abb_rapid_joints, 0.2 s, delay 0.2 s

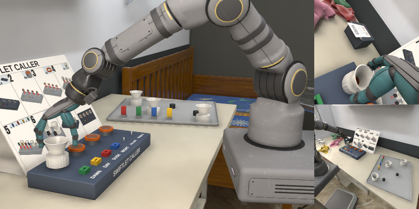R joints -41 41 -42 94 54 25 -34, 594 85 101, -2 -1 -100, 100 8 -2, 67, tips 13 0 105, 20 79 106, 5 79 105. Torso joints 532. Base. Camera 314 853 395, 5 -97 -24, -100 -6 1
MoveAbsJ [-40.5,40.8,-42.1,94.1,54.0,24.6,-34.3], vmax, fine, tool0;
g_MoveTo 66.6;
Set_thumb [13.0,-0.2,104.5];
Set_index [19.7,79.0,105.6];
Set_middle [5.0,79.0,105.1];
Set_torso [531.9];
Set_base [0.0,0.0,0.0];

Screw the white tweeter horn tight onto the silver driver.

MoveAbsJ [-9.9,45.7,-17.6,74.0,57.3,56.3,-92.9], vmax, fine, tool0;
Set_thumb [13.2,0.1,104.5];
Set_index [19.7,78.9,105.6];
Set_middle [5.0,78.9,105.2];
Set_base [0.0,0.1,0.0];
